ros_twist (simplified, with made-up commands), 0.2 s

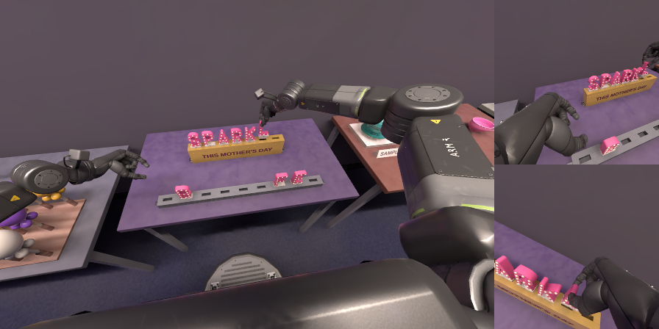R 648 -160 944, 0 26 -97, 100 1 0, 4, tips 15 34 124, 15 62 125, 6 45 62, -10 42 56, -22 42 51. L 444 291 953, 0 -57 -82, -100 0 0, 19, tips 15 -23 124, 15 -71 126, 7 -44 74, -10 -40 66, -22 -39 59. Base. Head -8 52. Camera 74 -10 1415, 60 -9 -80, -15 -99 0

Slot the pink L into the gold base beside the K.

right_twist: {linear: {x: -0.012, y: 0.006, z: -0.011}, angular: {x: -0.11, y: -0.07, z: 0.00}}
right_gripper: {position: 0.000}
right_thumb: {thumb_x: 0.000, thumb_y: 0.000, thumb_z: 0.000}
right_index: {index_x: 0.000, index_y: 0.000, index_z: 0.000}
right_middle: {middle_x: 0.000, middle_y: 0.000, middle_z: 0.000}
right_ring: {ring_x: 0.000, ring_y: 0.000, ring_z: 0.000}
right_little: {little_x: 0.000, little_y: 0.000, little_z: 0.000}
left_twist: {linear: {x: 0.000, y: 0.000, z: 0.000}, angular: {x: 0.00, y: 0.00, z: 0.00}}
left_gripper: {position: 0.019}
left_thumb: {thumb_x: 0.000, thumb_y: 0.000, thumb_z: 0.000}
left_index: {index_x: 0.000, index_y: 0.000, index_z: 0.000}
left_middle: {middle_x: 0.000, middle_y: 0.000, middle_z: 0.000}
left_ring: {ring_x: 0.000, ring_y: 0.000, ring_z: 0.000}
left_little: {little_x: 0.000, little_y: 0.000, little_z: 0.000}
cmd_vel: {linear: {x: 0.000, y: 0.000}, angular: {z: 0.00}}
head: {pan: 0.00, tilt: 0.00}
